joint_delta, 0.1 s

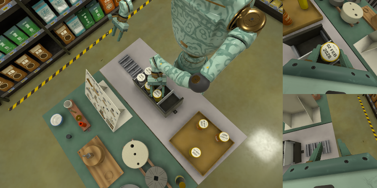R joints 34 86 -60 132 44 -58 -96, 410 -366 217, 64 0 -77, 1 -100 0, 50. L joints 76 10 -110 93 86 -128 4, 466 108 146, 48 50 -72, 73 -69 0, 57. Torso joints 430. Base. Camera 656 395 1173, -11 -33 -94, -76 64 -13

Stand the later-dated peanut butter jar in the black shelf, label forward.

R500500500500500500500500 L500500499500501500501513 B500500500
